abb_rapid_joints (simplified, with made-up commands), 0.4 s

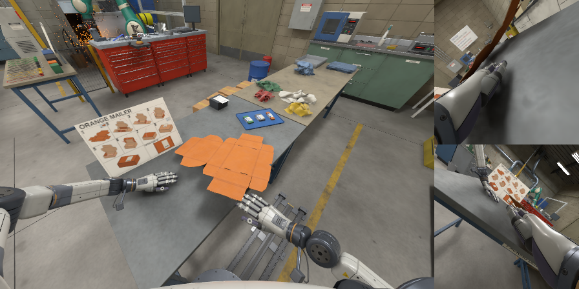R joints -39 45 -8 133 -119 22 143, 312 -152 855, 30 33 -89, 61 65 45, 29, tips 55 104 74, 27 143 97, 4 153 102, -17 145 98, -40 123 85. L joints 64 52 -117 69 10 43 47, 511 266 757, 13 -37 -92, -31 87 -39, 30, tips 56 -104 74, 26 -143 97, 4 -153 102, -18 -145 97, -40 -121 88. Torso joints 745. Base. Head -2 45. Camera 132 -4 1459, 71 -3 -70, -4 -100 0
T_ROB_R: MoveAbsJ [-38.6,44.9,-8.2,132.6,-119.2,22.2,143.1], v10, fine, tool0;
T_ROB_R: g_MoveTo 29.5;
T_ROB_R: Set_thumb [55.3,103.8,74.1];
T_ROB_R: Set_index [26.7,143.4,97.0];
T_ROB_R: Set_middle [4.1,153.2,102.0];
T_ROB_R: Set_ring [-17.5,144.6,97.6];
T_ROB_R: Set_little [-39.7,123.3,84.7];
T_ROB_L: MoveAbsJ [64.1,52.4,-117.2,68.5,9.8,42.6,47.2], v10, fine, tool0;
T_ROB_L: g_MoveTo 29.7;
T_ROB_L: Set_thumb [55.6,-103.6,74.3];
T_ROB_L: Set_index [26.3,-143.2,96.9];
T_ROB_L: Set_middle [4.0,-153.3,101.6];
T_ROB_L: Set_ring [-18.0,-144.7,97.1];
T_ROB_L: Set_little [-39.7,-120.6,88.2];
Set_torso [745.1];
Set_base [0.0,0.0,0.0];
Set_head [-2.5,44.8];

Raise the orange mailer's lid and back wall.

T_ROB_R: MoveAbsJ [-38.5,45.1,-8.3,132.5,-119.0,22.0,142.9], v10, fine, tool0;
T_ROB_R: Set_index [26.6,142.8,97.0];
T_ROB_R: Set_middle [3.9,152.8,102.2];
T_ROB_R: Set_ring [-18.2,145.3,96.8];
T_ROB_L: MoveAbsJ [64.5,48.5,-116.5,68.6,10.0,38.9,48.9], v100, fine, tool0;
T_ROB_L: g_MoveTo 29.6;
T_ROB_L: Set_thumb [55.6,-103.5,74.3];
T_ROB_L: Set_index [26.2,-143.1,97.1];
T_ROB_L: Set_little [-40.3,-122.9,85.1];
